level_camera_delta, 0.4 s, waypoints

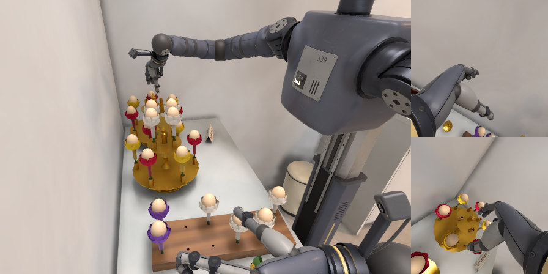R -216 353 972, -1 100 7, -48 -6 87, 78, tips 15 0 124, 24 93 125, 6 94 125, -10 40 66, -22 39 60. L 23 284 197, -74 16 65, 67 10 74, 96, tips 15 12 123, 21 -106 124, 4 -106 125, -13 -107 122, -28 -104 102. Base. Camera 691, 2 53 85, 100 -3 0

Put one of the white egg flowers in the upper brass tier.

R533458390507450502499t500500500i500500500m500500500r500500500l500500500 L500500500 B500500500
